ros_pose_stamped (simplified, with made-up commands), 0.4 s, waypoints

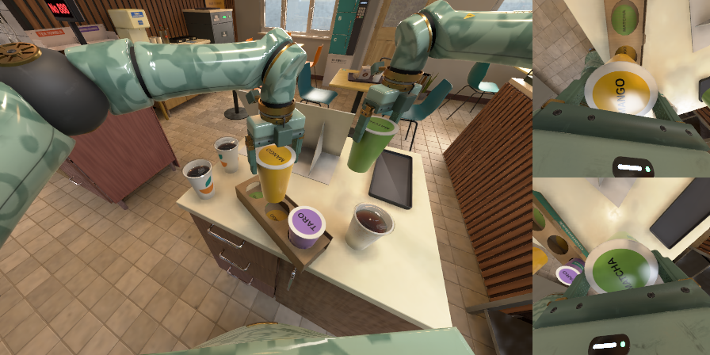R 512 -323 307, 1 0 -100, 31 -95 0, 99. L 437 -48 279, -1 -1 -100, 31 -95 0, 99. Base. Camera 107 -7 564, 70 -4 -71, -6 -100 0
right_pose: {position: {x: 0.5119, y: -0.3234, z: 0.3068}, orientation: {x: 0.987, y: 0.158, z: 0.004, w: 0.001}}
right_gripper: {position: 0.0987}
left_pose: {position: {x: 0.4373, y: -0.0484, z: 0.2794}, orientation: {x: 0.987, y: 0.158, z: -0.004, w: 0.002}}
left_gripper: {position: 0.0988}
base: {forward: 0.0000, left: 0.0000, turn_left: 0.000}

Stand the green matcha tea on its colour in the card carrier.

right_pose: {position: {x: 0.5111, y: -0.3224, z: 0.3089}, orientation: {x: 0.987, y: 0.158, z: 0.005, w: 0.001}}
right_gripper: {position: 0.0947}
left_pose: {position: {x: 0.4422, y: -0.0607, z: 0.1791}, orientation: {x: 0.987, y: 0.159, z: -0.001, w: 0.003}}
left_gripper: {position: 0.0947}
base: {forward: 0.0001, left: 0.0001, turn_left: 0.000}
